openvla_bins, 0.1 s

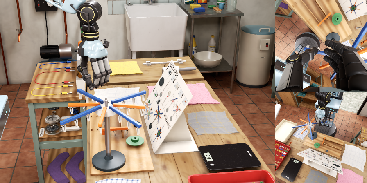R -179 -39 1516, 0 93 36, 79 22 -57, 19, tips 0 -22 176, 30 20 178, 0 20 178, -30 20 178. Camera 1714, 0 -91 -42

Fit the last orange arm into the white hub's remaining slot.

132 130 138 130 97 116 32 128 128 128 128 128 128 128 128 128 128 128 128
